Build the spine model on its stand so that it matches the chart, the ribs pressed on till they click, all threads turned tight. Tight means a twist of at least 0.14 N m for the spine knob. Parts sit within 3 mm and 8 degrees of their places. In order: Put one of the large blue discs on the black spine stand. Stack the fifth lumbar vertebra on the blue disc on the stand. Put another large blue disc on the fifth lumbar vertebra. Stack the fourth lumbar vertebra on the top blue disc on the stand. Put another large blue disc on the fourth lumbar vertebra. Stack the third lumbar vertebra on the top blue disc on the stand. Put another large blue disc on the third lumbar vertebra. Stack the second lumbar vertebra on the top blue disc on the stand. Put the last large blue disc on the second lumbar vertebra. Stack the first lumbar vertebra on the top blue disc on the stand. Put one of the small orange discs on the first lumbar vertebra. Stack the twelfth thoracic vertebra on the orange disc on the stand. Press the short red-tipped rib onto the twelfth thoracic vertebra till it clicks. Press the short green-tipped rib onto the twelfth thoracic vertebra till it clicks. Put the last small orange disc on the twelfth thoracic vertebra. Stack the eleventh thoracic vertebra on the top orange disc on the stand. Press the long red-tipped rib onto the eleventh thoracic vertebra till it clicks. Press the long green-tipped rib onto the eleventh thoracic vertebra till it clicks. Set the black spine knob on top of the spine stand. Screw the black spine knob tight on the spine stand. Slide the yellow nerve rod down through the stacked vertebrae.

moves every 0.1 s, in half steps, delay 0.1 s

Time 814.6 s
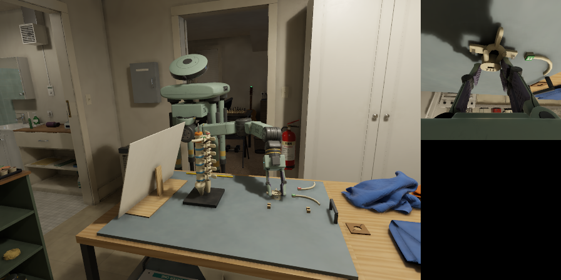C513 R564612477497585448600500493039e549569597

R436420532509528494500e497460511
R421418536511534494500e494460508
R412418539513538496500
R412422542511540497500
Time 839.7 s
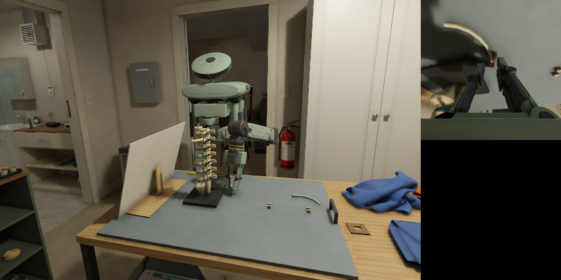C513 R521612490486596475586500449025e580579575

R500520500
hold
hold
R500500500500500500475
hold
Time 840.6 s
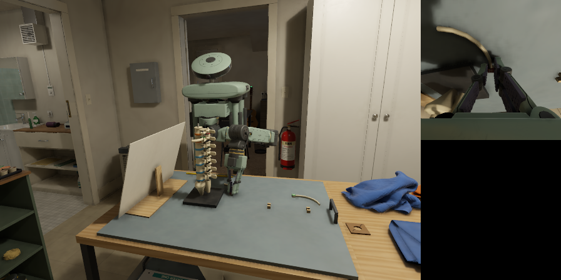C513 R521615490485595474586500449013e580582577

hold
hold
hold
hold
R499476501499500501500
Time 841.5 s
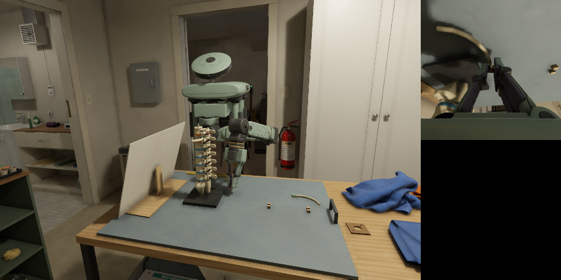C513 R521606490483594471587500451012e581578578

R501368513474488520500
R499366513473488521500
R496368513474488520500
R490370507479488518500
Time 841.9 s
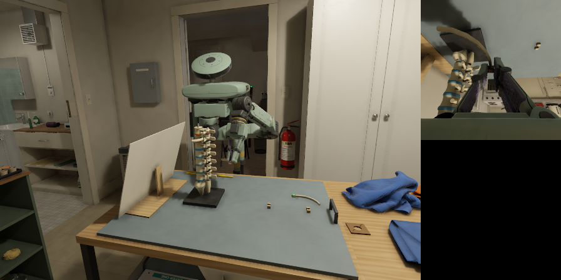C513 R521575494474583451591504459012e584570585

R479370501484488515500
R459374490496488507500
R444388480507490496500
R425404467523492486500
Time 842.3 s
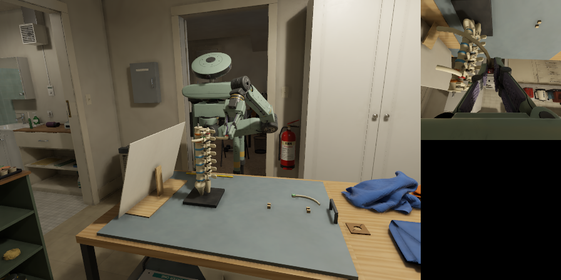C513 R515548493473578443594508466012e577553580

R418424460530494479500
R425446464528494480500
R445466476520496483500
R472482486511498492500
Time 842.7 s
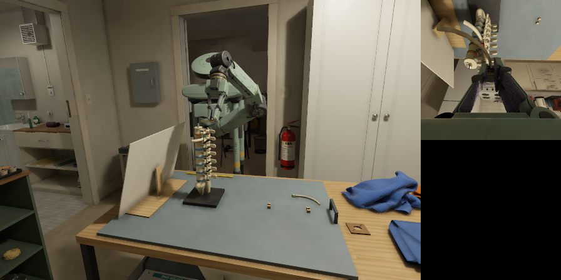C513 R501535487484589457595503470012e560534567

R492494494
hold
hold
R500506511503500497500
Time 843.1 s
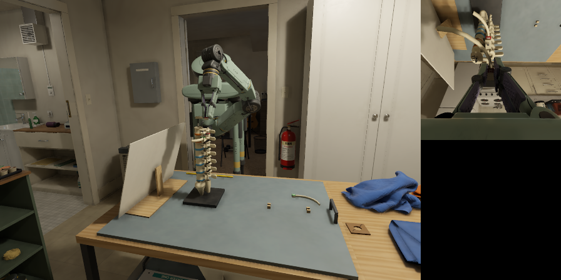C513 R498532485488591461596501471012e553530564

R501514524506500497500
R503522534510500496500
R504528535513500496500
R503528525513500496500
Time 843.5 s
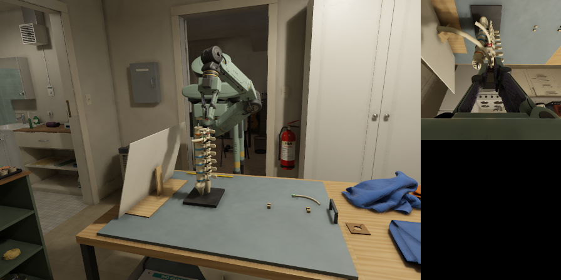C513 R498535490490593465596500471012e555530565

R500526514510500499500
R500514506
R501504501503500500500
R500500500
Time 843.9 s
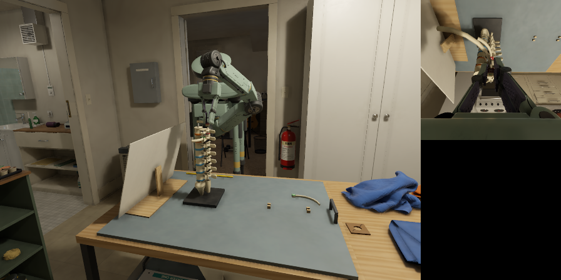C513 R498540493491595471596500472012e556532565

hold
hold
hold
R500500500
R500504500
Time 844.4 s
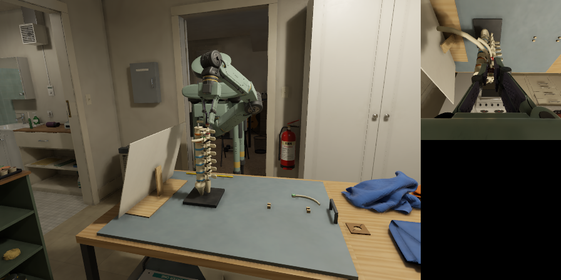C513 R498540493491595471596500472012e555532565

R500506500
R501508499
R501508499
R500508500
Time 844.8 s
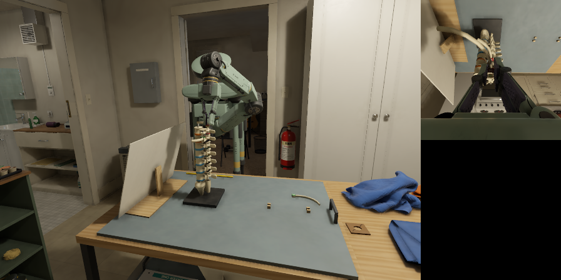C513 R498541493491595471596500472012e556532565

R500506500
hold
hold
hold
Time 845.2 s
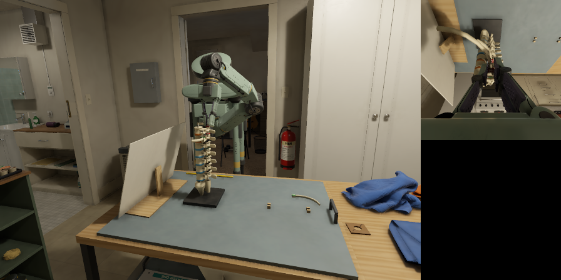C513 R498542493491595471596500472012e556533565

R500502500
R500508500
R501512501
R501514501
R503518500
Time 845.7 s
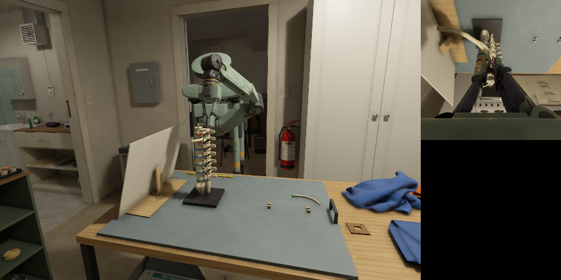C513 R498543493491595470596500471012e558533565

R501520499
R503524497
R503528497
R503532497
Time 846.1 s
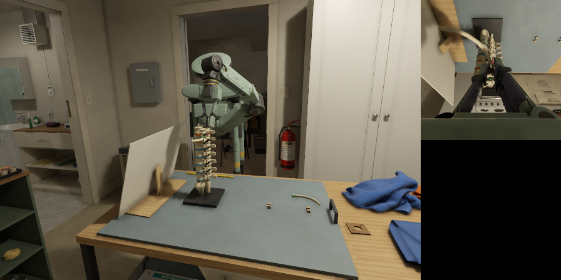C513 R498543493490595469596501471012e558534566

R500500497501500499500
R500498497504500499500
hold
hold
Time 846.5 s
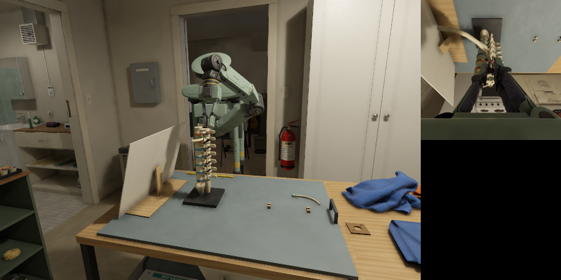C513 R498543493491595470596500471012e558534565

hold
hold
R501500499501498499500
R499500499501500499510
R499500499501500499500
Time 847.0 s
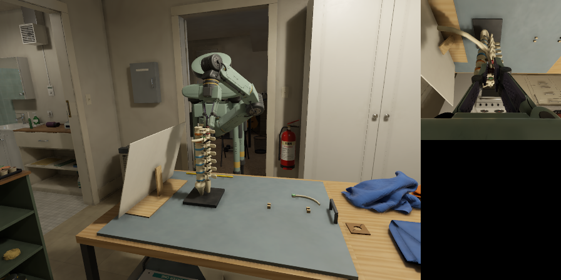C513 R498543493491595471596500472012e557533565

hold
hold
hold
hold
R506478497493498504500
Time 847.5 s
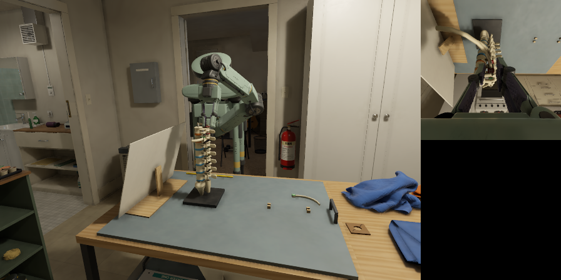C513 R498543493492595471596500472022e557533565

R518462493487492507500
R558474485489472511500e528510523
R599500475493452516500e542536520
R625520467496442521500e549546524
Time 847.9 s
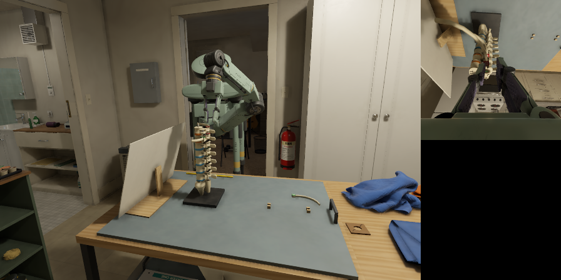C513 R506538491490593464599504484022e562535568

R629530468499440521500
R620544474503440517500
R615560476508438514503
R608578481511438511500
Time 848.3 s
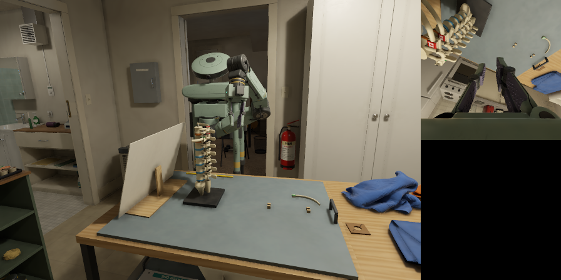C513 R528544485493591460596517521022e568541573

R602588483513440507500
R596592486514442503500
R591596489516442501500
R589602490514442500500
